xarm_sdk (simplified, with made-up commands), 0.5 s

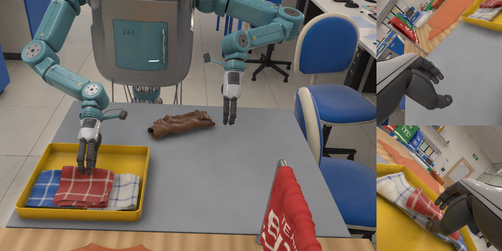R 678 -74 46, 51 0 -86, 86 1 51, 39, tips 15 20 124, 21 73 125, 4 73 125. L 485 306 113, 3 0 -100, -100 -1 -3, 40, tips 15 -19 124, 21 -74 126, 4 -74 126. Base. Camera 1390 174 685, -83 1 -56, -2 100 5
right.set_servo_cartesian([677.8, -74.1, 46.2, 149.2, 0.2, 90.5])
right.set_gripper_position(342)
right.move_thumb(15.1, 19.6, 124.1)
right.move_index(21.2, 73.4, 125.2)
right.move_middle(3.8, 72.9, 125.3)
left.set_servo_cartesian([485.3, 306.4, 113.4, -178.5, -0.1, -89.6])
left.set_gripper_position(353)
left.move_thumb(15.1, -19.2, 124.0)
left.move_index(21.0, -74.2, 125.6)
left.move_middle(4.1, -74.0, 125.5)
base.move(0.0, 0.0, 0.0)

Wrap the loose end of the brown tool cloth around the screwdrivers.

right.set_servo_cartesian([654.0, -71.1, 75.6, 164.9, 0.0, 90.3])
right.set_gripper_position(352)
right.move_thumb(15.3, 18.6, 124.0)
right.move_index(21.3, 74.2, 124.9)
right.move_middle(3.8, 74.5, 125.4)
left.set_servo_cartesian([485.4, 306.3, 113.3, -178.5, -0.1, -89.6])
left.set_gripper_position(351)
left.move_thumb(15.2, -18.5, 123.8)
left.move_index(20.7, -74.6, 125.1)
left.move_middle(4.2, -74.1, 125.5)
base.move(-0.1, -0.1, 0.0)
